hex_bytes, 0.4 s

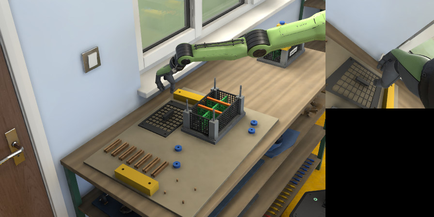R -32 870 1466, 6 100 7, -79 1 62, 36, tips 15 21 125, 24 72 125, 7 72 125, -10 40 66. Base. Camera 1037, -3 55 83, 100 6 0

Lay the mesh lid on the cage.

837803A31800800800A09800800800800800800800800800800800800800800800
